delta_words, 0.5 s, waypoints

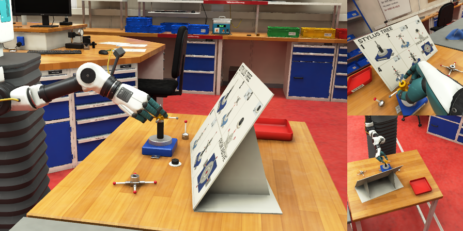R -37 315 1134, 67 60 44, 55 0 -84, 23, tips 15 21 125, 15 73 126, 6 43 74, -10 40 66, -21 39 60. Base. Camera 437, 0 28 96, 100 -2 0

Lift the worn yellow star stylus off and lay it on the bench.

R right 0 close 13t500510500i500490500m500500500r500500500l500500500 B500500500
